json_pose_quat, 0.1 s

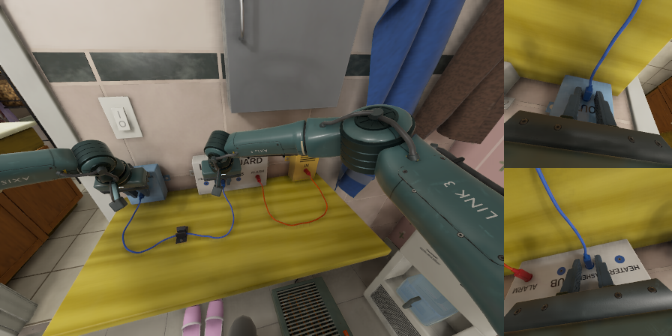R 589 76 881, 47 9 -88, -18 98 0, 25. L 544 335 880, 47 8 -88, -17 99 0, 25. Base. Camera 119 -4 1240, 84 -4 -54, -4 -100 0
{"right": {"position": [0.589, 0.076, 0.881], "rotation": [0.246, -0.087, 0.965, 0.024], "gripper": 0.025}, "left": {"position": [0.544, 0.335, 0.880], "rotation": [0.244, -0.083, 0.966, 0.022], "gripper": 0.025}, "base": [0.000, 0.000, 0.000]}

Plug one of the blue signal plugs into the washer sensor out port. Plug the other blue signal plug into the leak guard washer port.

{"right": {"position": [0.575, 0.073, 0.909], "gripper": 0.062}, "left": {"position": [0.529, 0.333, 0.907], "gripper": 0.062}}
